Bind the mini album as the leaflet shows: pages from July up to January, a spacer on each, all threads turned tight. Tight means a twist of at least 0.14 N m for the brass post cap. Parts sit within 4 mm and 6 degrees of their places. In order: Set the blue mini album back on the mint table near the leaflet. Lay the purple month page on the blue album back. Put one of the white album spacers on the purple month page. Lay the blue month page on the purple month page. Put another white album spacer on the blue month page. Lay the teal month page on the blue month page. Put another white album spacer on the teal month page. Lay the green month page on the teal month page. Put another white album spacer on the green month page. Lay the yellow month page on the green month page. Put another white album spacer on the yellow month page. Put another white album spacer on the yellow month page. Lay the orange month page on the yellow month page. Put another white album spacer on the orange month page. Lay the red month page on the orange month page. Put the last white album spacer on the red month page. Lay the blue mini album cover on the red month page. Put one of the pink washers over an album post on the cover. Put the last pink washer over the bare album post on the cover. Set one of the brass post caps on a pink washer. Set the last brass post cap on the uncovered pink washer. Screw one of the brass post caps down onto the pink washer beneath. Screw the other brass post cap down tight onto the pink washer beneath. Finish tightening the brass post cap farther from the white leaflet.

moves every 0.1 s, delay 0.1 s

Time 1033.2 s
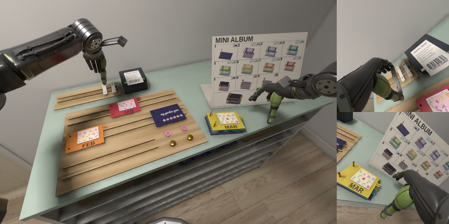C545 R584592347494600500492500600096t515488623i524606624m506606625r490540566l479539559e626551257 L427584391487599496535501406083t515501625i521401625m504406626r488407622l472406608e397543306 E506546

R528499498500500496500e503500491 L548499480499503500500
R521499498500500497500e502500494 L548499480499503500500
R513498499e501499496 L548499479t501489501i499513502
L549499479500503499500
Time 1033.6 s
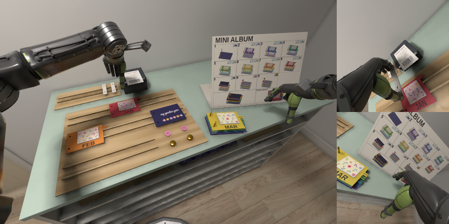C545 R598592347500600500492500600096t515488623i524606624m506606625r490540566l479539559e627551252 L449584382486599496530501405083t515501625i521401625m504406626r488407622l472406608e403542310 E506546

R500499499 L548499480500503500500
L548500479499503500500
L549499479499503500500
L548499479499503500500
